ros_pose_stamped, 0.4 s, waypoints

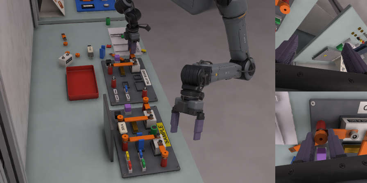R 145 -292 90, 0 0 -100, 11 99 0, 30. L 363 505 237, 31 41 -86, -26 90 34, 94. Base. Camera 970 1166 1098, -41 -68 -61, -87 49 5
right_pose: {position: {x: 0.1445, y: -0.2925, z: 0.0897}, orientation: {x: 0.053, y: 0.999, z: -0.001, w: 0.000}}
right_gripper: {position: 0.0303}
left_pose: {position: {x: 0.3631, y: 0.5055, z: 0.2370}, orientation: {x: -0.100, y: 0.958, z: 0.197, w: 0.183}}
left_gripper: {position: 0.0940}
base: {forward: 0.0000, left: 0.0000, turn_left: 0.000}

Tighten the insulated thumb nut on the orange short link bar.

right_pose: {position: {x: 0.1441, y: -0.2920, z: 0.0898}, orientation: {x: -0.360, y: 0.933, z: 0.000, w: 0.000}}
left_pose: {position: {x: 0.3630, y: 0.5057, z: 0.2373}, orientation: {x: -0.095, y: 0.959, z: 0.196, w: 0.179}}
base: {forward: -0.0003, left: -0.0003, turn_left: 0.000}
